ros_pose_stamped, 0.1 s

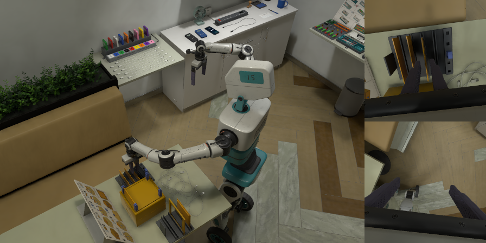R 500 -259 392, 0 0 -100, 0 -100 0, 128. L 533 440 99, 0 0 -100, -36 -93 0, 24. Base. Camera -399 1376 1906, 37 -59 -72, -84 -55 2
right_pose: {position: {x: 0.5003, y: -0.2586, z: 0.3925}, orientation: {x: -1.000, y: 0.000, z: 0.000, w: 0.000}}
right_gripper: {position: 0.1280}
left_pose: {position: {x: 0.5331, y: 0.4399, z: 0.0992}, orientation: {x: -0.983, y: 0.182, z: 0.000, w: 0.001}}
left_gripper: {position: 0.0238}
base: {forward: 0.0000, left: 0.0000, turn_left: 0.000}

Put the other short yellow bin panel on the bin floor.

right_pose: {position: {x: 0.5006, y: -0.2586, z: 0.3923}, orientation: {x: -1.000, y: 0.000, z: 0.000, w: 0.000}}
left_pose: {position: {x: 0.5338, y: 0.4402, z: 0.0769}, orientation: {x: -0.983, y: 0.182, z: 0.000, w: 0.001}}
